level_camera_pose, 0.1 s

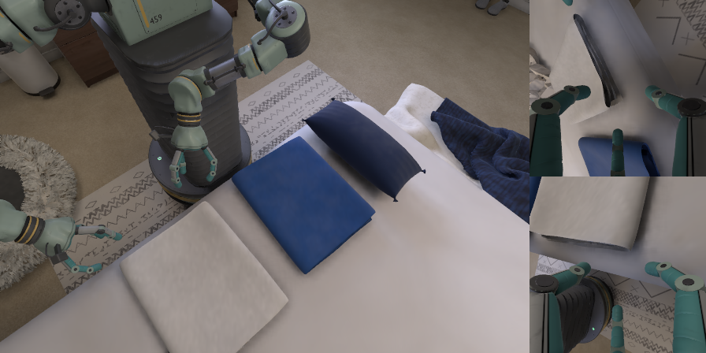R -400 729 162, 57 82 -1, -78 54 -33, 88, tips 0 -52 147, 45 26 147, -45 26 147. L -187 686 351, -6 77 -63, -60 48 64, 88, tips 0 52 147, 45 -26 146, -45 -26 146. Camera 778, 3 89 46, 100 -4 0
R400682290557582499422554467088t500500500i500500500m500500500 L453671338494577437440548564088t500500500i500500500m500500500

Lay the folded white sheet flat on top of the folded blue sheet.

R402690287552585498419549467088t500499500i501500500 L453672338494577437440548564088
